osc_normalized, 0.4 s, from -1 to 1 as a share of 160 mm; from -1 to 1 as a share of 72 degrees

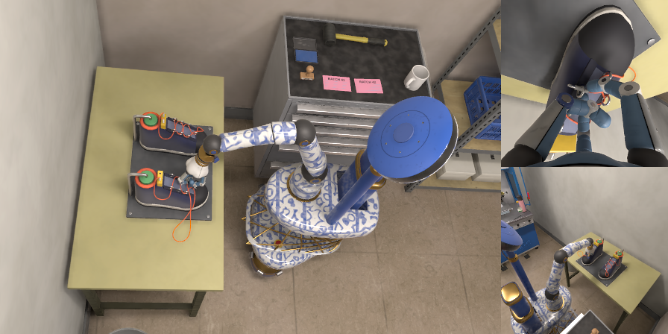R 584 111 121, 30 20 -93, -15 98 16, 20, tips 0 27 99, 13 5 139, -12 5 139. Base. Camera 627 930 1962, -14 -44 -89, -99 -2 17

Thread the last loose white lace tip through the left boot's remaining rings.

[0.000, 0.000, 0.000, 0.000, 0.000, 0.000, 0.62, 0.000, 0.002, -0.007, 0.027, 0.017, 0.013, -0.010, 0.025, 0.007, 0.000, 0.000, 0.000]
